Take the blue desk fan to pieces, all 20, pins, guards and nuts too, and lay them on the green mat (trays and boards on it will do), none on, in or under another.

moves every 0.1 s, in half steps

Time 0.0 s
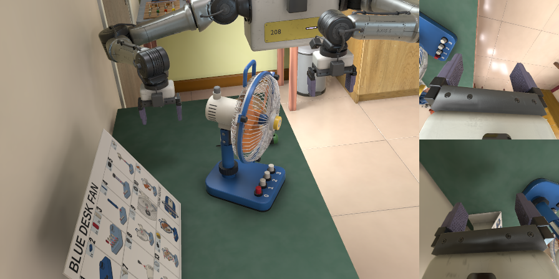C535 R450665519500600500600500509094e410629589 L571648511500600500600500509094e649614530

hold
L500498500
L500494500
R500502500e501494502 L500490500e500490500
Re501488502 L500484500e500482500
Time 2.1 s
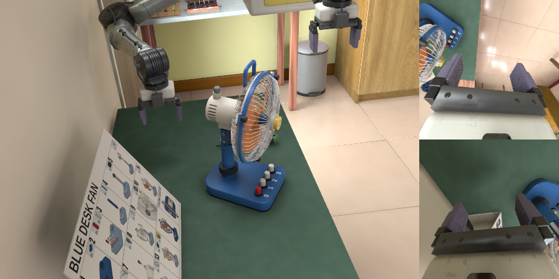C535 R450666519500600500600500509094e414612592 L571616512500600500600500509094e649581530

Re506484503 L500470500e500470500
R500498500e505488501 L500474500e500474500
Re504490502 L500478500e500478500
L500482500e500482500
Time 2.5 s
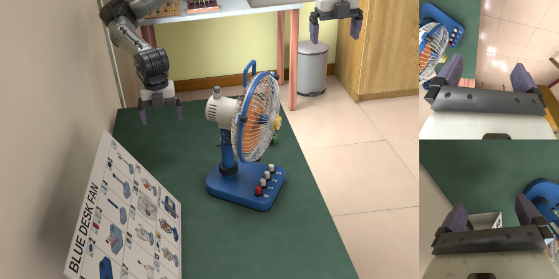C535 R450666519500600500600500509094e415610592 L571610512500600500600500509094e649576530

L500488500
L500494500
hold
hold
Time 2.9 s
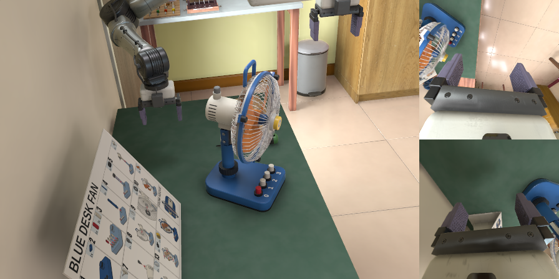C535 R450666519500600500600500509094e416609592 L571608511500600500600500509094e649574530

hold
R502498499
hold
R503500498 B500500499
R503500498500498500500 B500500497
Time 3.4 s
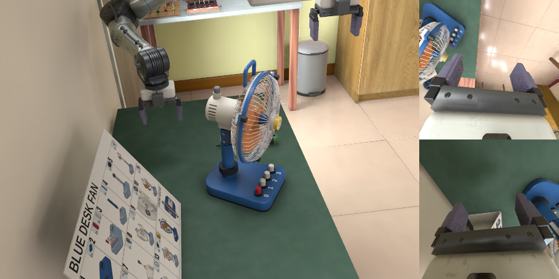C535 R450666518500600500600500509094e416610592 L570608511500600500600500509094e649574530

R504500495 B501500496
R506498494500498500500 B501500495
R508500493 B501500495
R508500493500498500500 B501500494
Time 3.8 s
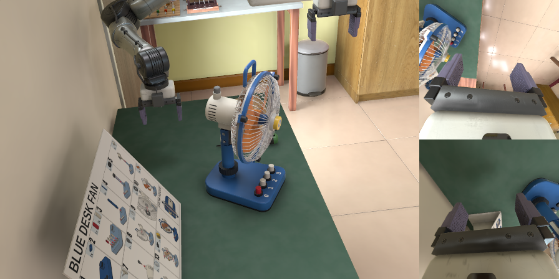C535 R450665518500600500600500509094e416611593 L569608511500600500600500508094e648574528

R509500492500496500500 B501500493
R512500489 B501500492
R515500489500496500500 B501500491
R515500489500496500500 B501500490
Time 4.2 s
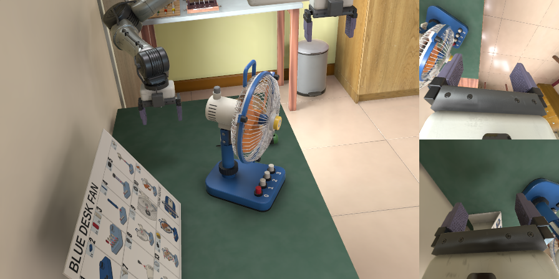C535 R450666518500600500600500509094e417614593 L567608510500600500600500506094e646574526

R514500488500496500500 B501500489
R515500487500496500500 B502500489
R517498486500496500500 B502500488
R521498484500494500500 B502500487
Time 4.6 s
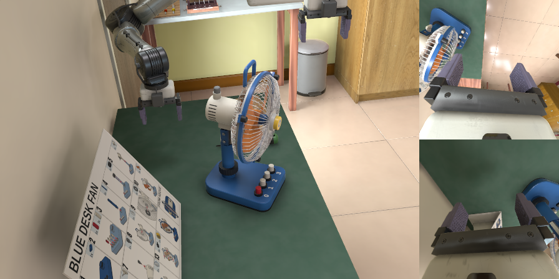C535 R450665518500600500600500509094e418616594 L562608509500600500600500502094e643574522

R521500484500494500500 B502500486
R521500484500494500500 B502500485
R521500481500494500500 B502500484
R523500480500494500500 B503501483
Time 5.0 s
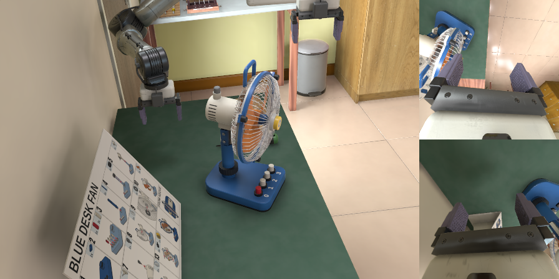C535 R450665519500600500600500509094e420620595 L557608508500600500600500497094e638574518

R523500480500494500500 B503501483
R527502480500492500500 L502500499 B503500482
R525500479500492500500 B502500482
R525500479500492500500 B503500481
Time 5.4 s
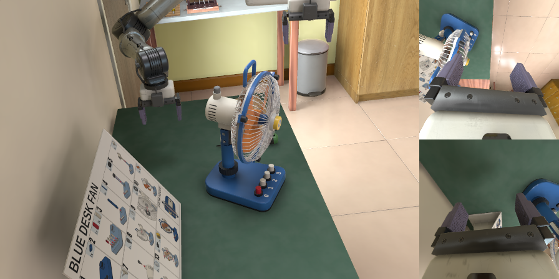C535 R450665519500600500600500509094e422623596 L552608507500600500600500492094e633574513

R528500477500492500500 B503500480
R527498475500492500500 B503501479
R527498475500492500500 B503501479
R530502476500492500500 B503501478
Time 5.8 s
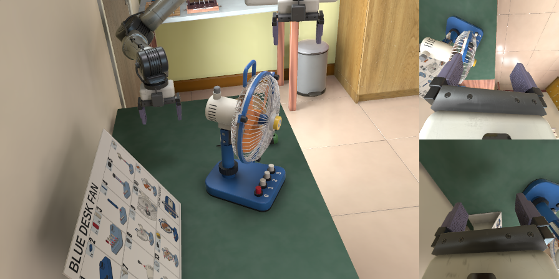C535 R450666519500600500600500509094e424626596 L545608507500600500599500486094e627574507

R531500473500492500500 B503501478
R532500475500492500500 B504501477
R532500475500490500500 B504501477
R531500473500490500500 B504501476
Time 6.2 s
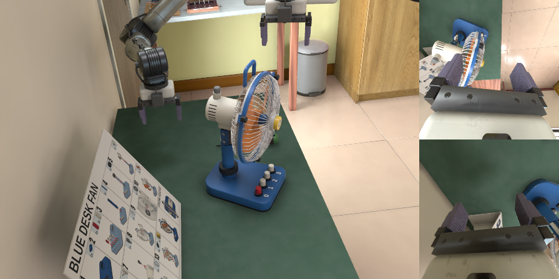C535 R450665519500600500600500509094e427629597 L538608506500600500598500480094e619574501

R532500472500490500500 B503501476
R532500472500490500500 B503501476
R532500472500490500500 B504501476
R531500470500492500500 B504501475
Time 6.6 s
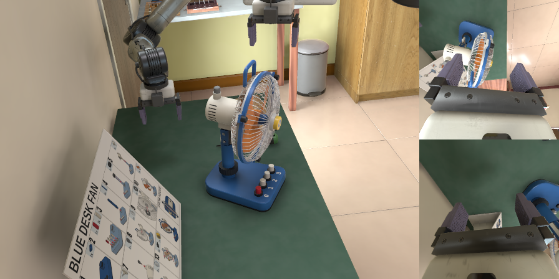C535 R450666519500600500600500509094e430631598 L530608507500600500596500473094e611574496

R533498469498492501500 B504501474
R534500471500490500500 B504502474
R532500472500488500500 B504502474
R535500468500490500500 B504501474
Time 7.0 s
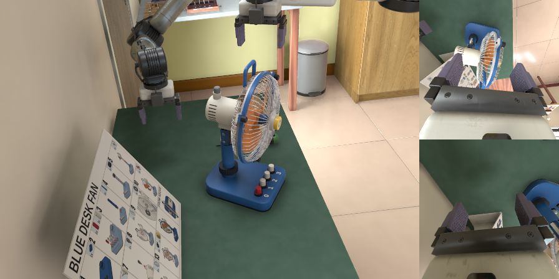C535 R449666519500600500600500508094e432632598 L523608507500600500594500466094e602574490

R533500469500490500500 B504501474
R532500472500490500500 B503502474
R536500470499490498500 B503502474
R536500470500490500500 B504502474
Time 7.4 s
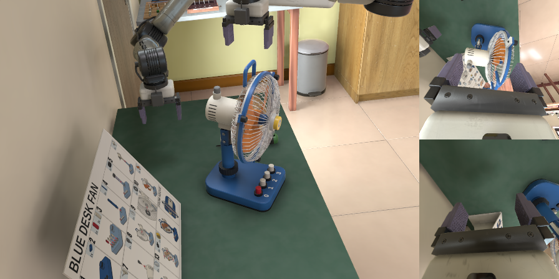C535 R450666520500600500600500508094e435633599 L514608509500600500591500458094e593574486

R530500469500490500500 B504502474
R530500469500490500500 B504502473
R534500471500490500500 B504502473
R532500472500490500500 B503503474
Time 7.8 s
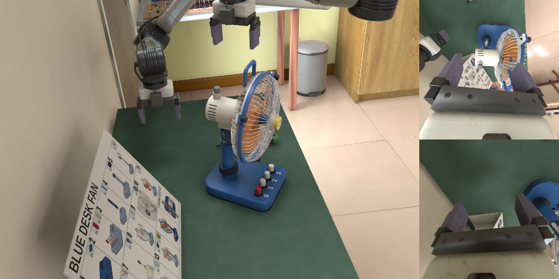C535 R449665520500600500600500507094e438633600 L506608511500600500587500451094e583574482

R531500470500490500500 B503503474
R533500469500488500500 B504502474
R530498469500490500500 B504502474
R529498470498490501500 B503503475
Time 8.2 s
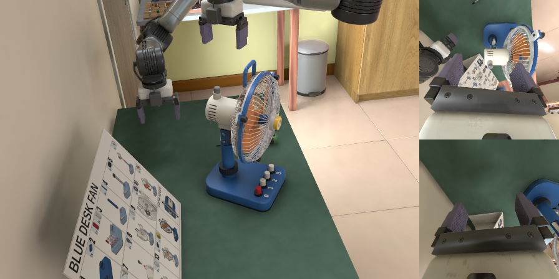C535 R448665520500600500600500507094e440633600 L499608513500600500583500445094e573574479

R534502471500490500500 B503503475
R532502472500490500500 B503502475
R527498471500490500500 B503502475
R526498473500490500500 B503502476
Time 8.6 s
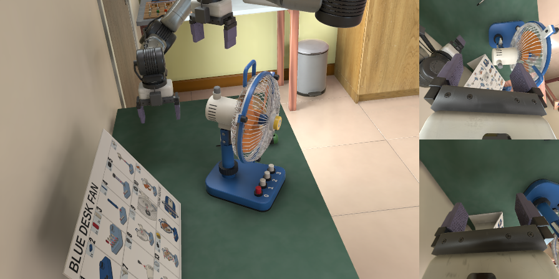C535 R449665520500600500600500508094e443633601 L493608516500600500579500439094e564574476

R531502473500490500500 B503503476
R527500471500492500500 B502503476
R525500472500492500500 B502503477
R525500474500492500500 B503502478
